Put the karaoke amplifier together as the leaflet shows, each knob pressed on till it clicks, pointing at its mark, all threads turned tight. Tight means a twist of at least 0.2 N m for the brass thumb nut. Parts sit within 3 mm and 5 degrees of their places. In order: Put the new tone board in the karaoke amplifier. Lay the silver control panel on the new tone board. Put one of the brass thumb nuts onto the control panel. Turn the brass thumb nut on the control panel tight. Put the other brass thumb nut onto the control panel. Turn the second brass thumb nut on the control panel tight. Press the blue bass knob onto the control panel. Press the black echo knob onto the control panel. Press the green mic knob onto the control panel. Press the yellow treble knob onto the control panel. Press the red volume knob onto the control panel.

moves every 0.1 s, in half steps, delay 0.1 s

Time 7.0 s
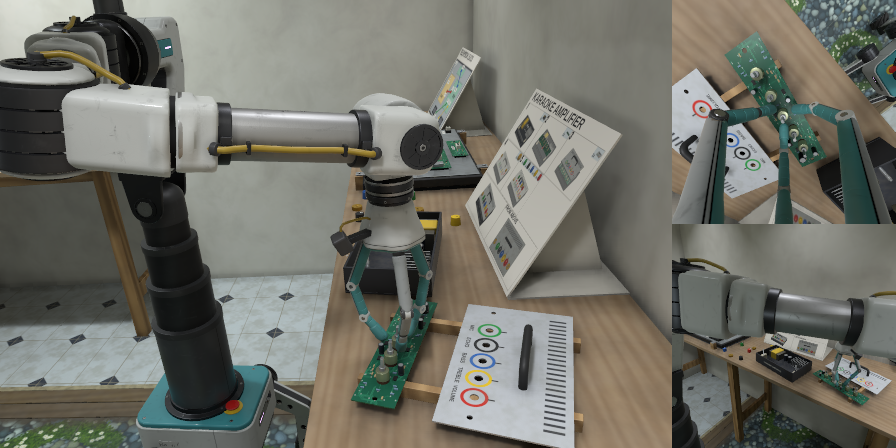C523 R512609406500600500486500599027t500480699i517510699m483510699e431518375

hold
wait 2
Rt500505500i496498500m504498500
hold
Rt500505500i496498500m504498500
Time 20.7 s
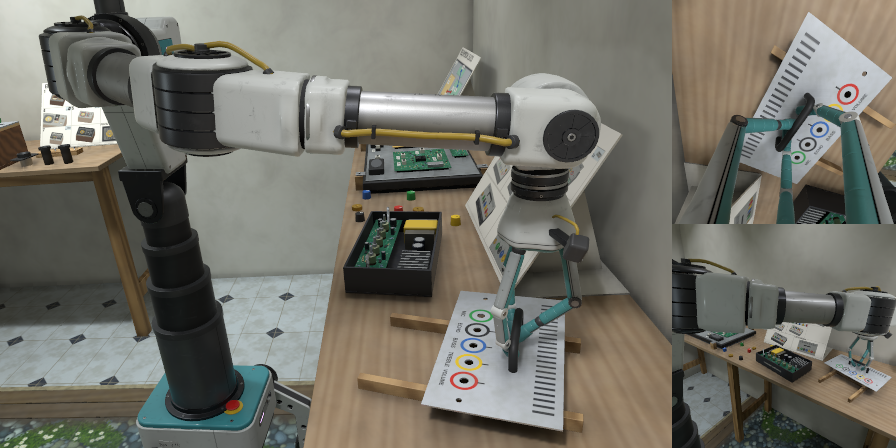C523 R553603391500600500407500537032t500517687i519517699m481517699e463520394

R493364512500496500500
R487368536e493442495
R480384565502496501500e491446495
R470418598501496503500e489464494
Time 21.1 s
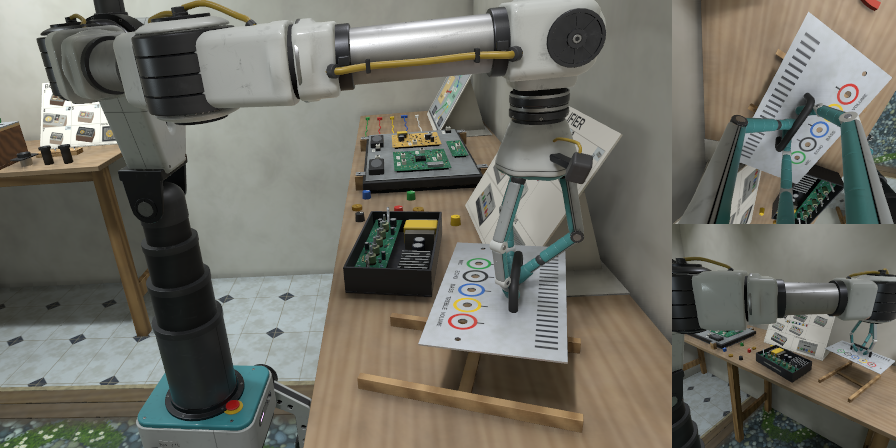C523 R552582394501600500406501535032t500517687i519517699m481517699e462511392

R464454619501494503500
R461486631499494502500
R461504637499494502500
R460512639502494501500
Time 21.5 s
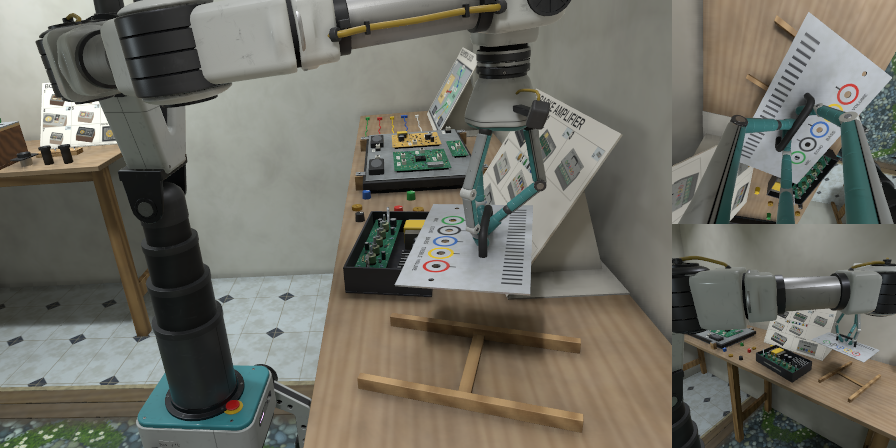C523 R547575412500600499405501532032t500517687i518517699m481517699e460506391

R460516639502494501500
R458518638502494501500
R458518638
R458518638501496503500
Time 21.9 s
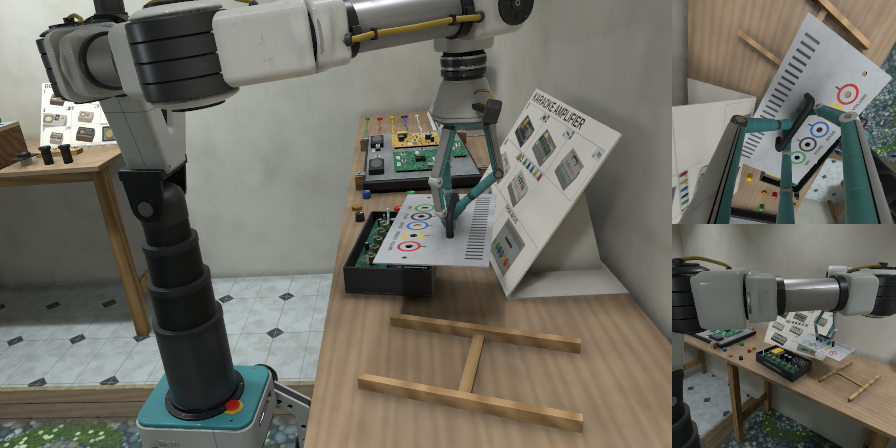C523 R540578435501600499404501529032t500517687i518517699m481517699e461508392

R460516639501494503500e537508533
R459516636e538504536
R460518634502494501500
R462526629
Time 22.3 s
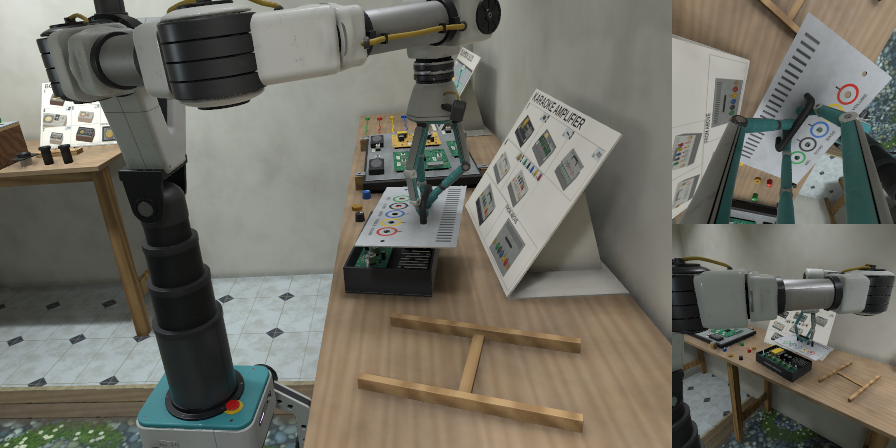C523 R534581457500600499404500527032t500517687i518517699m481517699e467509397

R465536620502496501500
R473546588
R481552557500498500500
R489546528
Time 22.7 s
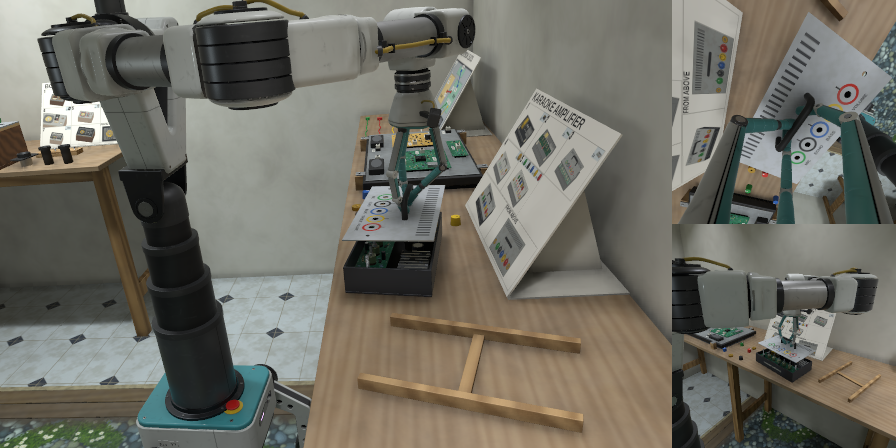C523 R529588476500600500403500525032t500517687i518517699m481517699e474511405

R495532513
R498516506
hold
hold
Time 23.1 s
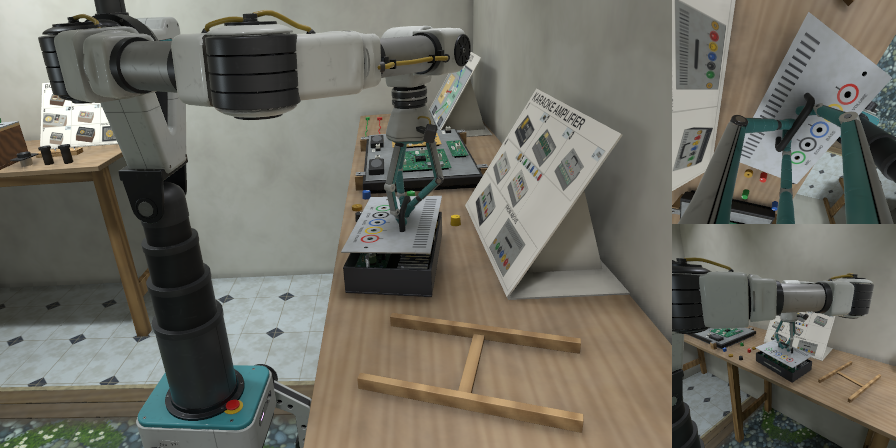C523 R528594478500600500403500524032t500517687i518517699m481517699e475515407

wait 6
R497498501
hold
hold
R497504501499498504500
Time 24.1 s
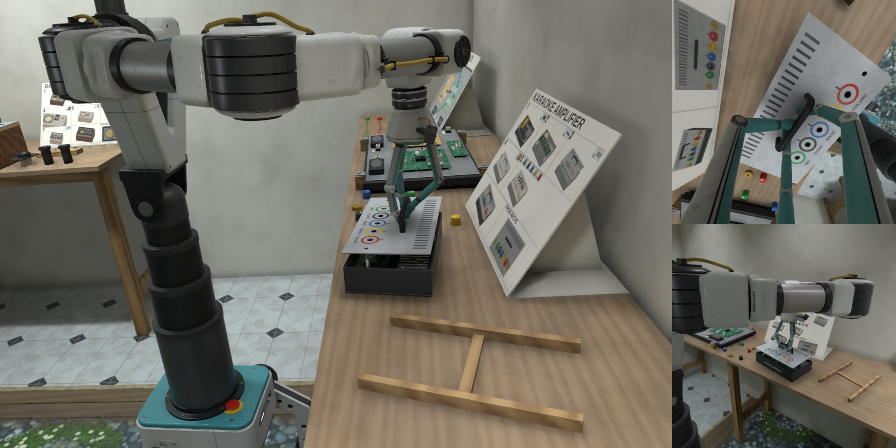C523 R528594478500600500403500524032t500517687i518517699m481517699e475515406

R497510501500498506500
R499514502
R500512500
R499510502
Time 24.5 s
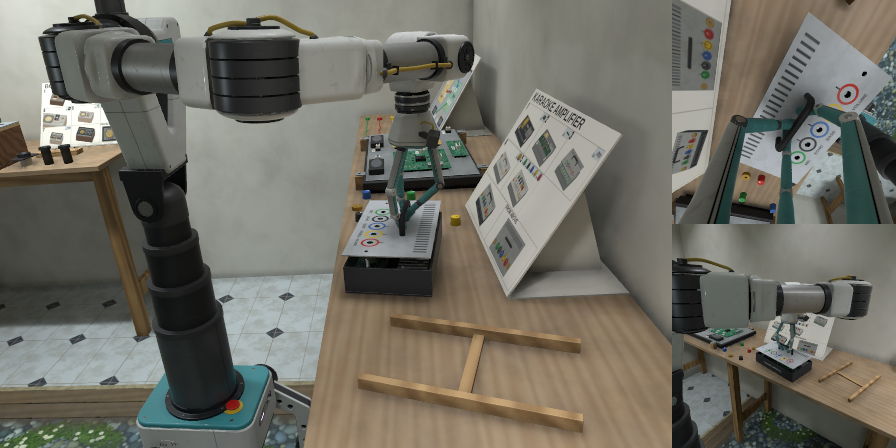C523 R528596477498600500403498524032t500517687i518517699m481517699e476516407

R497510501
R497512501
R497514501
R497514501
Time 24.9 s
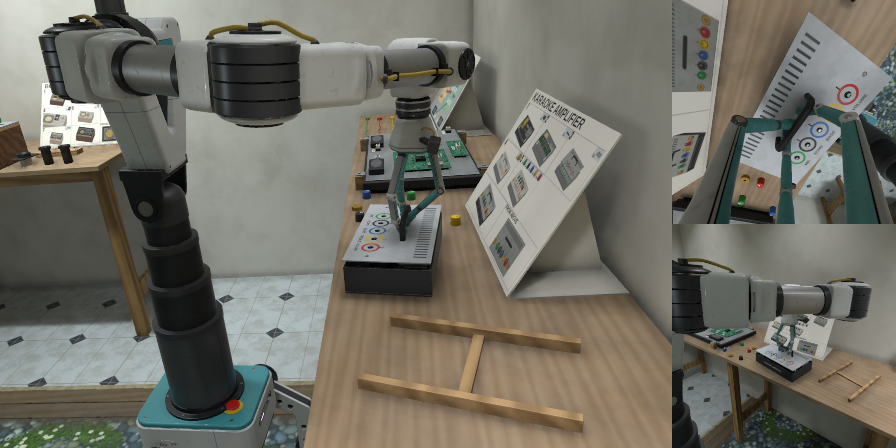C523 R528598477498600500403498524032t500517687i518517699m481517699e476517407

R497514503
R499510504
R499506504
hold
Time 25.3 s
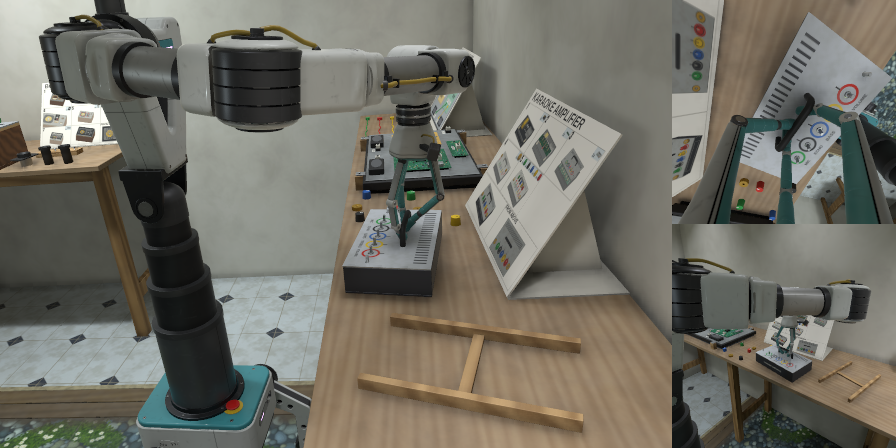C523 R528601477497600500403498524032t500517687i518517699m481517699e476518407

R497498501
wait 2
Rt500478511
hold
Rt500477510
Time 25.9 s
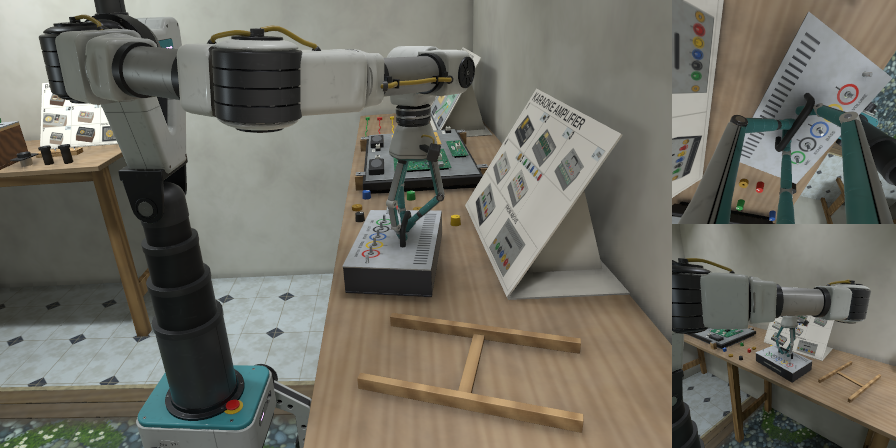C523 R528601477497600500403498524029t500515689i518516699m481515699e476519407

Rt500483504i501497501
Rt500486501
Rt500488500i502498500m501497499
Rt500489499
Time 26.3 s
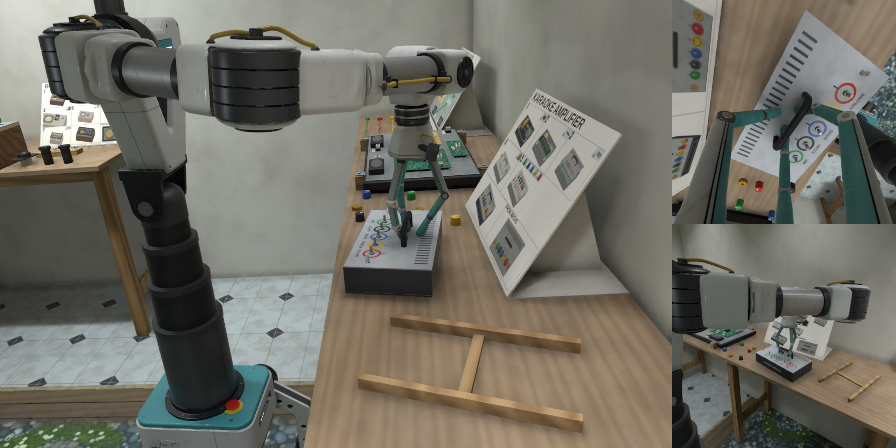C523 R527601478497600500403497523026t500486699i518513700m481512699e476519407

hold
hold
hold
hold
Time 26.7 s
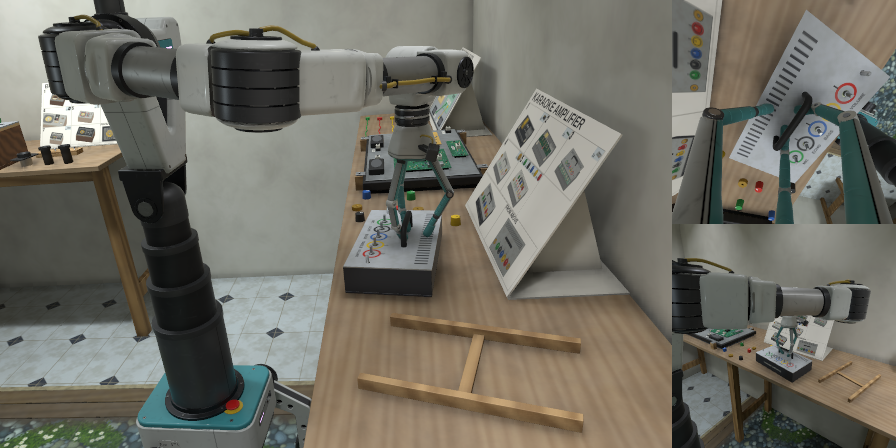C523 R528601478497600500403497523034t500476698i518514699m482513699e476519407

R490492505499500497500t500498501i501497500m498499501
R478480507500502494500t500503500i494493498m505495499
R471468508t500511497i485488494m515490495
R473456509t500520494i476486490m524486490
R482446508t500497501i508504502m493504502
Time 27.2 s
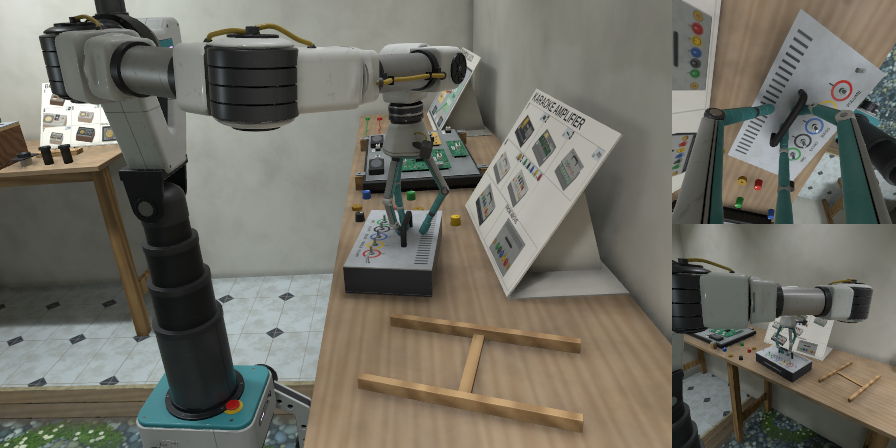C523 R525599478500600500403500524020t500480698i512507697m487508697e474518406

R493438512500494500500t500490504i517508505m483508505
R504436536499472502500t500488504i518509505m483509505
R512446569499446502500t500497502i506503502m494503502e537472548
R523476603499414502500t500500501i499500500m501500500e556486579
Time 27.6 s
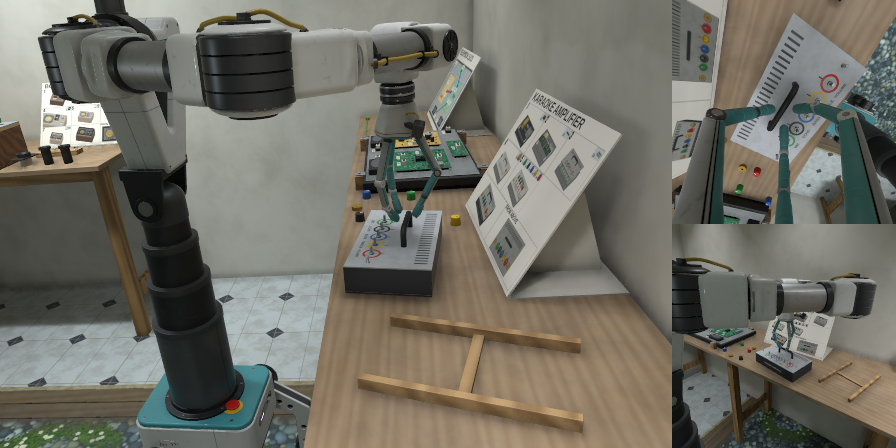C523 R524590480500600500402500520035t500477699i521512700m479512700e475514406

R530506625500392500500t500501500e563500599
R529528633500378500500m502499499
R528534630501372498500i499499500
R527534626501370498500
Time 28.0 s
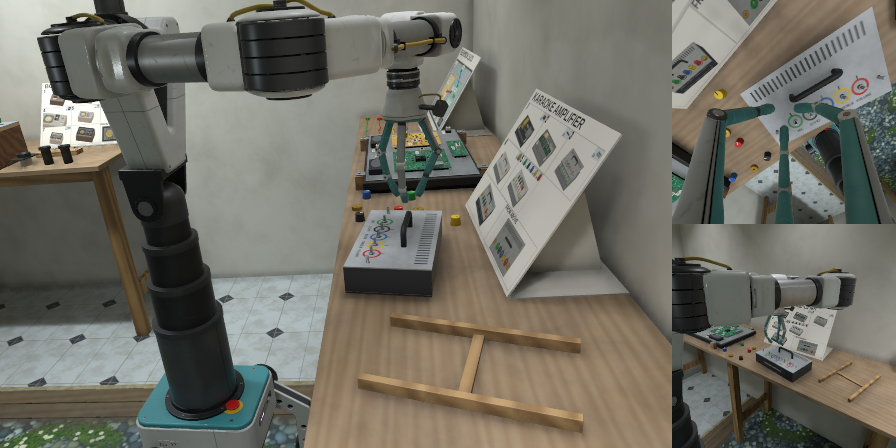C523 R528589498499600500406499466034t500477700i521512700m480512700e485512421

R527534621501368498500
R528534624501370498500
R529536626501370498500
R528540630501378498500
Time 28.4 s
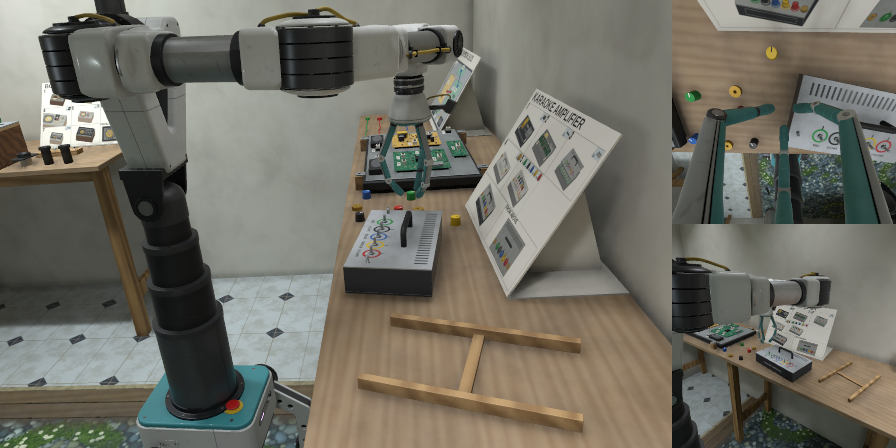C523 R533595518499600500454499411033t500477700i520511700m480512699e492516440

R525546625501388498500
R519550597501414498500
R513552563501440498500
R506544530501466498500
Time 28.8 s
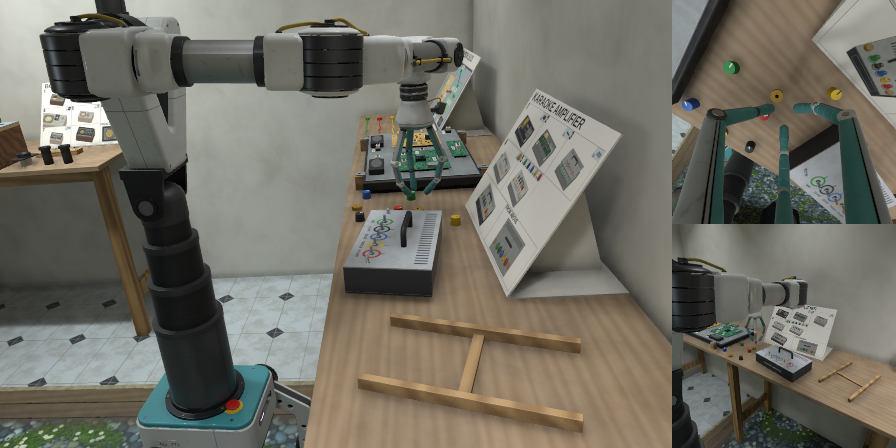C523 R537603539499600499517500401033t500477700i520511700m480512699e495520461

R502530511
R499516504503494499500
hold
R497500501
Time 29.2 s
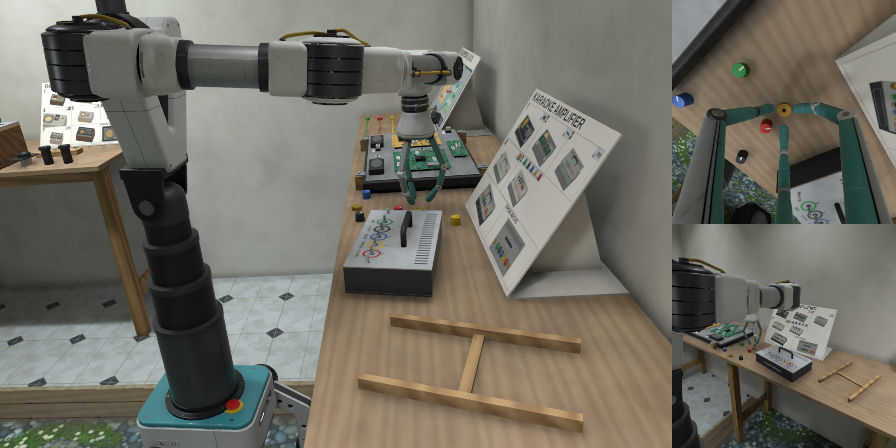C523 R538609542500600500531500405033t500477700i520511700m480512699e495524465

R497498501500500500500
hold
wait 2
R497514501
R498528499
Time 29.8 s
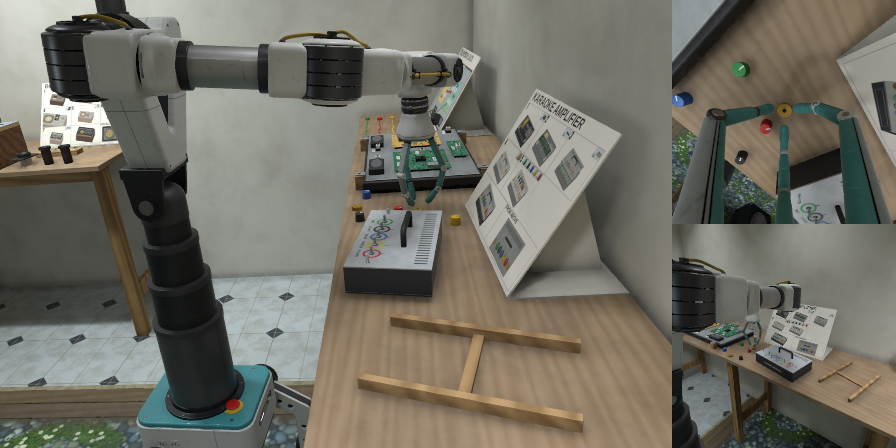C523 R538609542500600500532500405033t500477700i520511700m480512699e495524464

R496538499
R498534499
R497522501
hold
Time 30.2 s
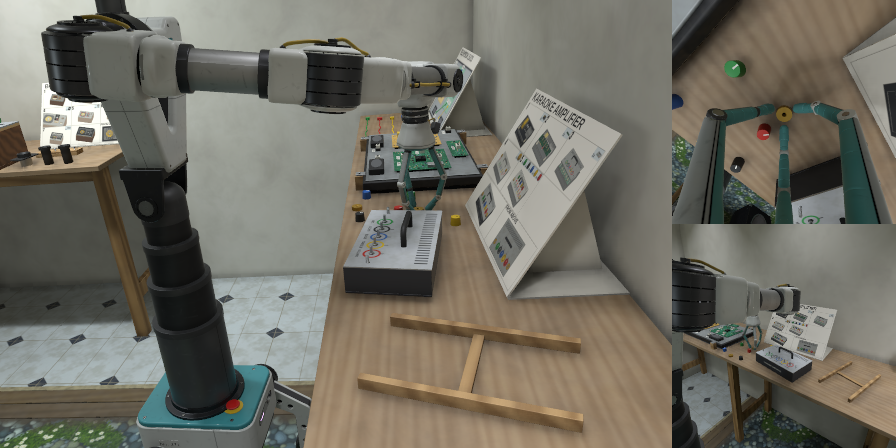C523 R538615542500600500532500405033t500477700i520511700m480512699e495527465

hold
R497484501
R497466501
R499458502
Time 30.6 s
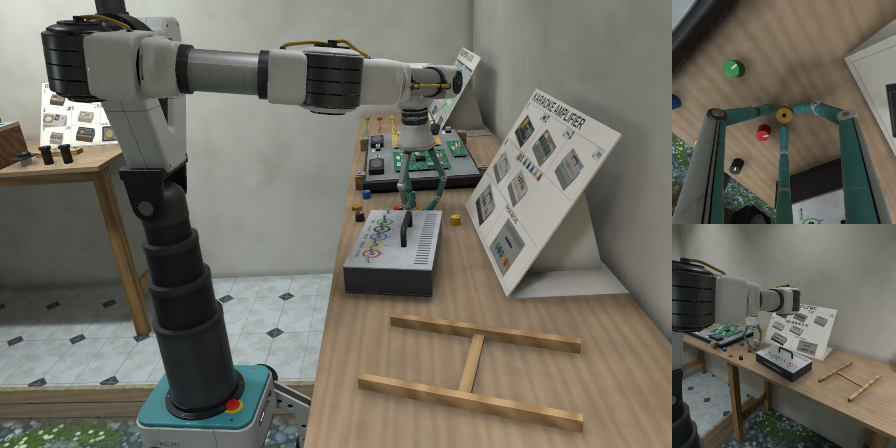C523 R538615542500600500532500405033t500477700i520511700m480512699e495527465

R499462502
R497478501
hold
R497494501
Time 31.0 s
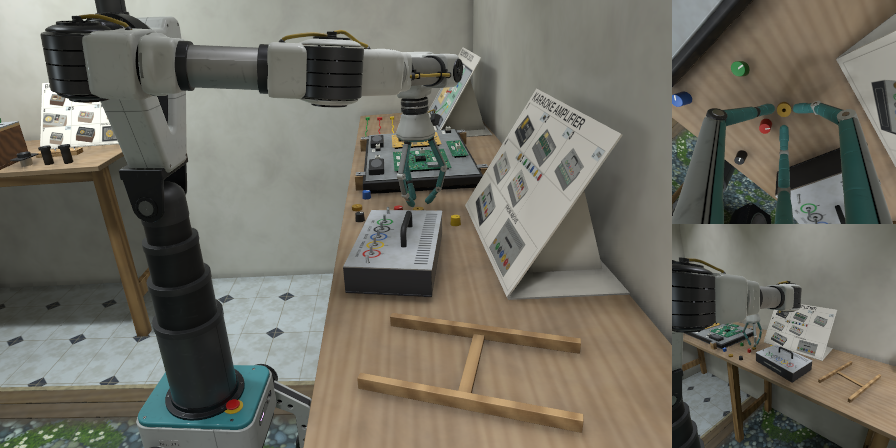C523 R538609542500600500532500405033t500477700i520511700m480512699e495524464

hold
hold
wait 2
R499514504498502499500
R499530504
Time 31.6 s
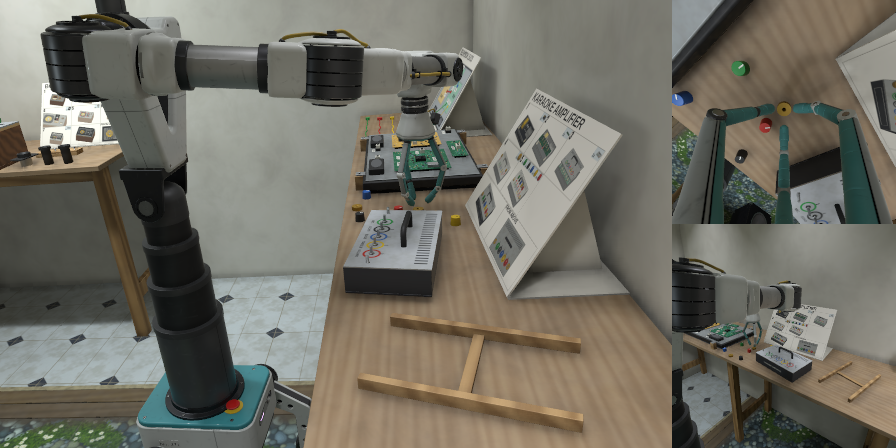C523 R538609542500600500532500405033t500477700i520511700m480512699e495524464

R499540504
R499536502500502500500
R499522502
hold
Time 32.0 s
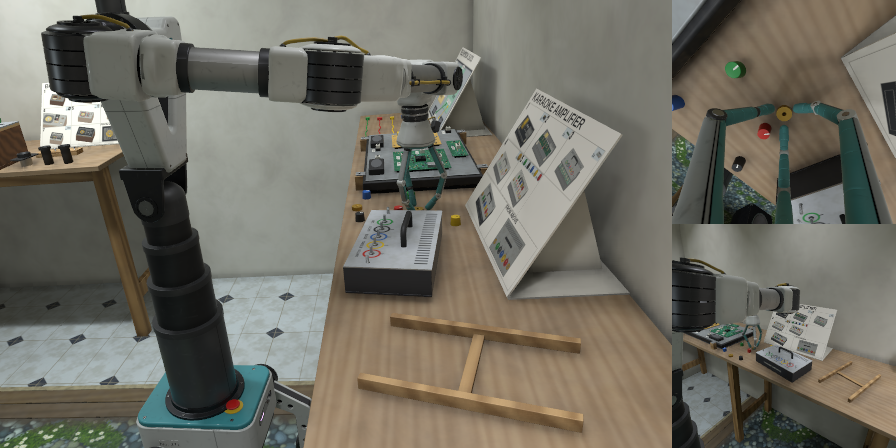C523 R538614542500600500531500405033t500477700i520511700m480512699e495526465

hold
R497484501
R497466501
R499458502
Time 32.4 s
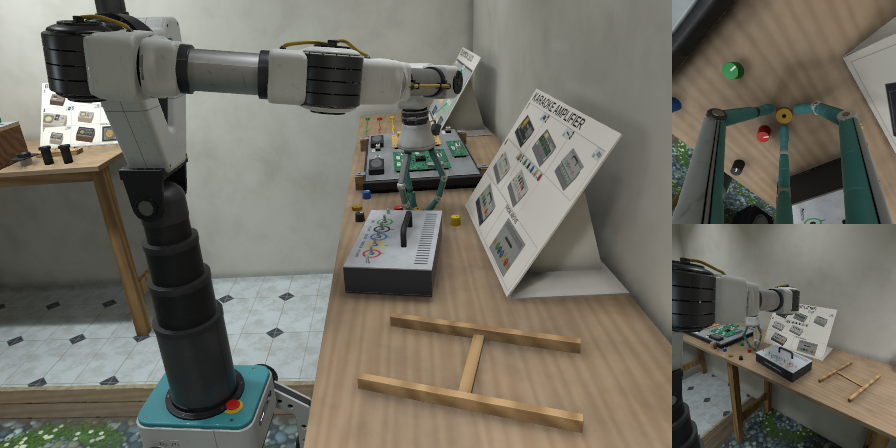C523 R538615542500600500530500405033t500477700i520511700m480512699e495527465

R499462502
R497478501
hold
R497494501
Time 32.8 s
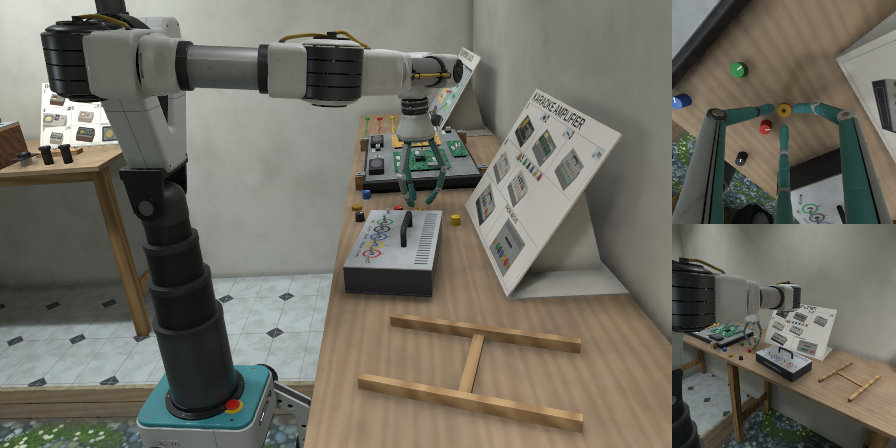C523 R538609542500600500530500405033t500477700i520511700m480512699e495524465

hold
hold
hold
hold
R499516502
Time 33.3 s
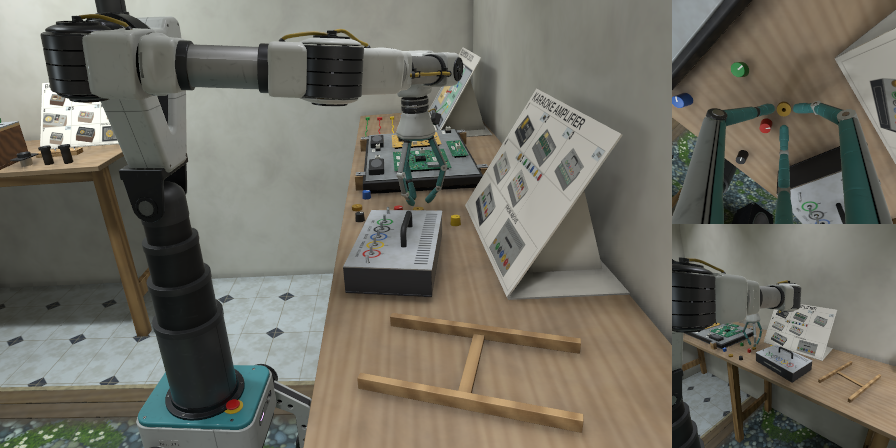C523 R538609542500600500530500405033t500477700i520511700m480512699e495524464

R499530502501502498500
R497540501
R497534501
R497524501
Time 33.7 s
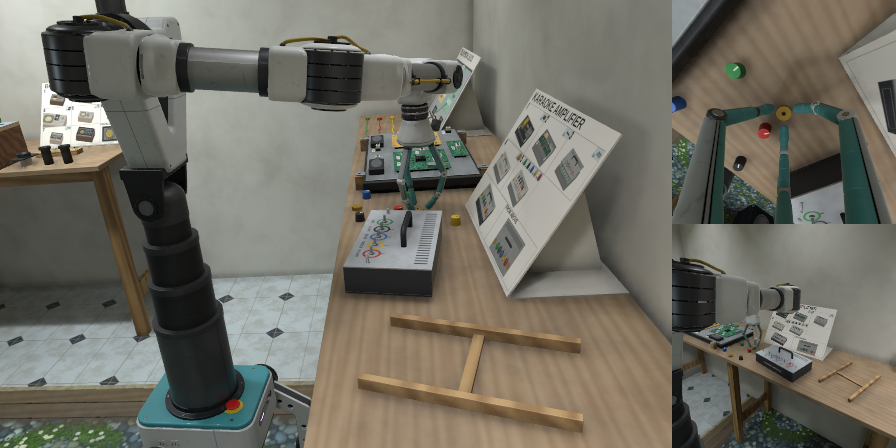C523 R538614542500600500529500404033t500477700i520511700m480512699e495526465

hold
hold
Rt500503500i498498500m502499500
Rt500505500i496497500m503498500
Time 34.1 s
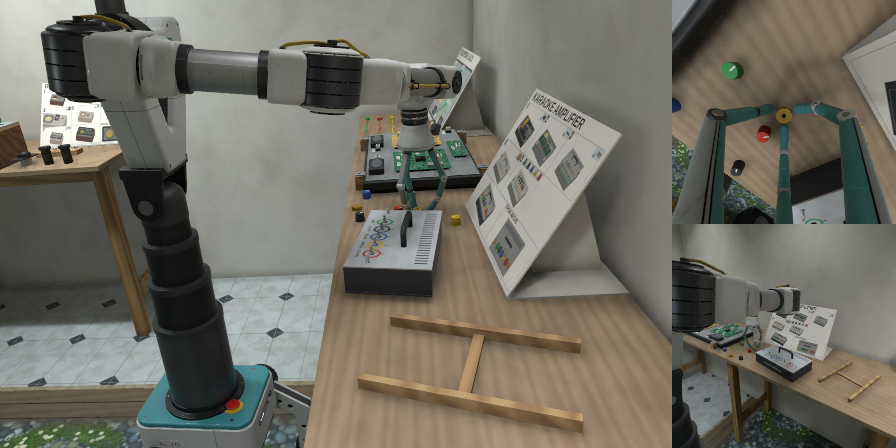C523 R538615542501600500529500404033t500477700i520511700m480512699e495527465

hold
Rt500504500i496498500m503498500
Rt500506498i493496498m506496498
Rt500519493i477487490m522487491
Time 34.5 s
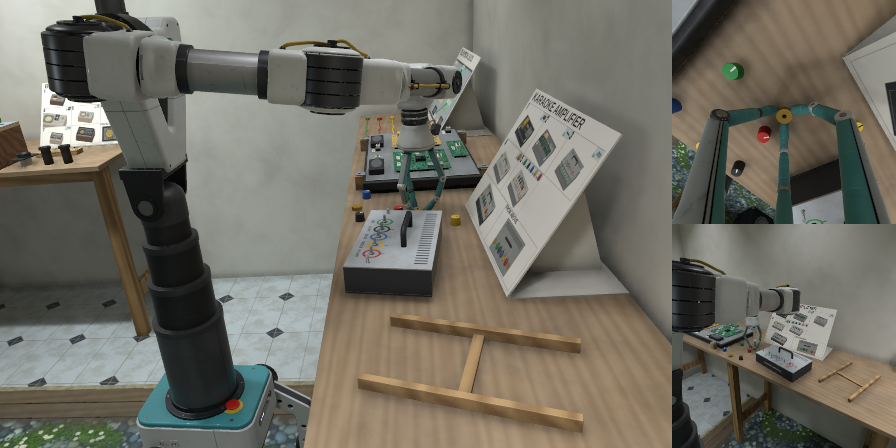C523 R538615542501600501529500404024t500482700i516509699m484509699e495527465

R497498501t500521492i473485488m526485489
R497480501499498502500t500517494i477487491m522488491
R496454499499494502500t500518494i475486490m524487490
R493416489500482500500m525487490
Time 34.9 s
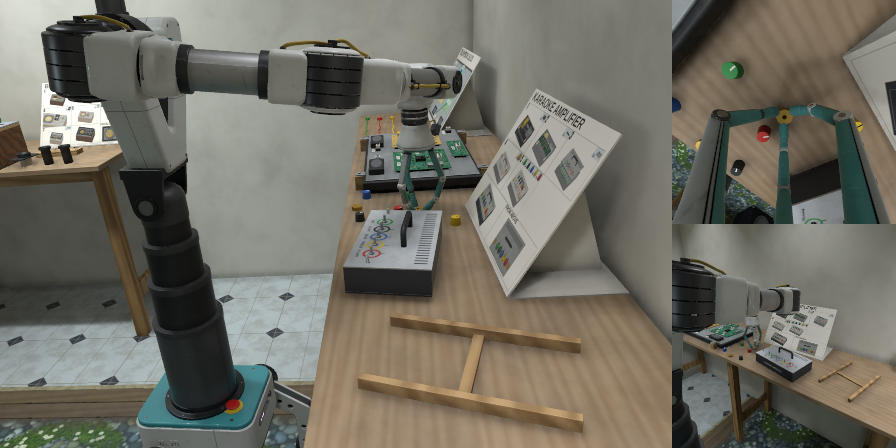C523 R538615542500600500530500405018t500486698i514508698m486508698e495527465

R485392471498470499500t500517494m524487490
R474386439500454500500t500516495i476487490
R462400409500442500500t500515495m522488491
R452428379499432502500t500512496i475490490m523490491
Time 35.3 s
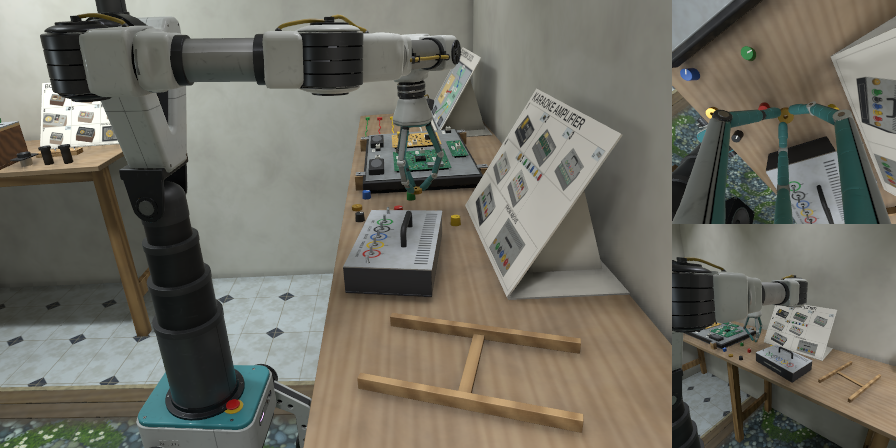C523 R536598536501600500547500412000t500494695i504502695m496502694e495519458

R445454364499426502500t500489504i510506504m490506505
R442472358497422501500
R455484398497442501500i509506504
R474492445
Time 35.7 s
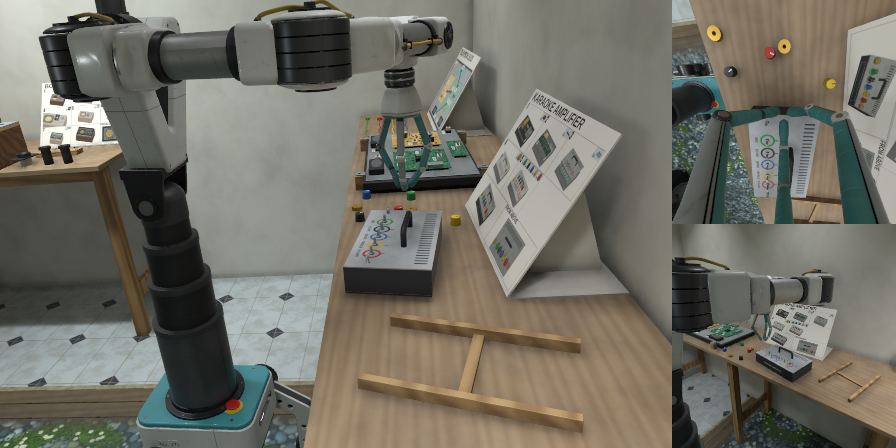C523 R528590513501600500579499438017t500485699i512507699m487507699e491513435

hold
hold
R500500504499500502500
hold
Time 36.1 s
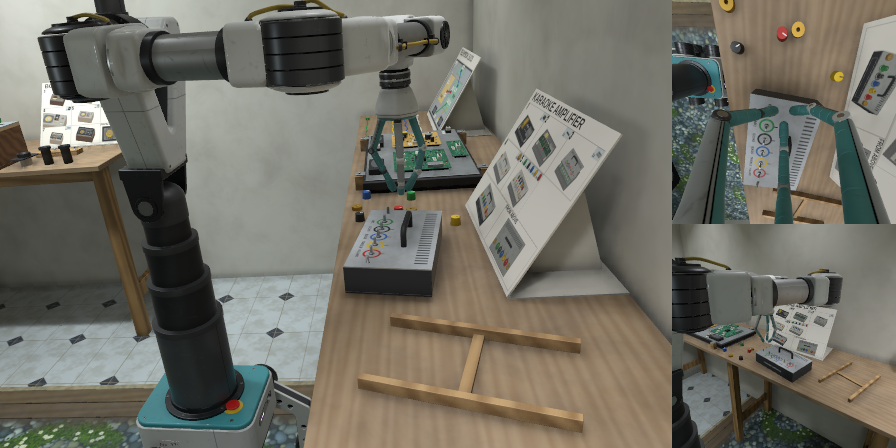C523 R526590509501600500584499445020t500484699i514508700m486508699e488513429

hold
R503490516t500499500i502501500m499501500
R506486534t500494500i506503500m494504500
R514496565500502500500t500494500
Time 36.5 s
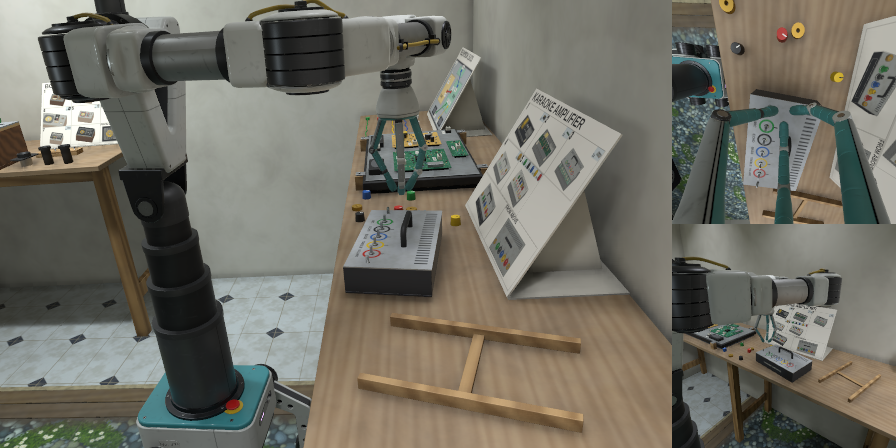C523 R526590510500600500584500445022t500483699i515509700m485508699e488513429

R521516591500504500500m496502500
R527540615500506500500
R532556625500508500500
R529566622501508498500
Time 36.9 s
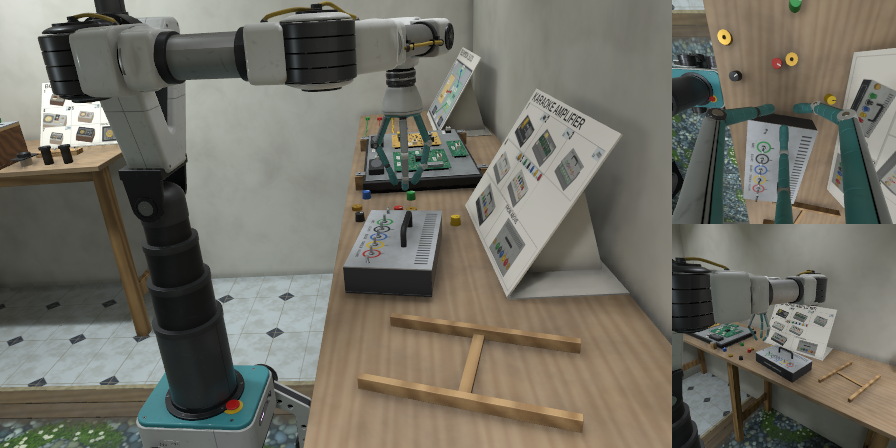C523 R530593525499600500582501443033t500477699i520511700m480511699e493514441

R527568609501508498500
R517564579
R509556548
R504542523
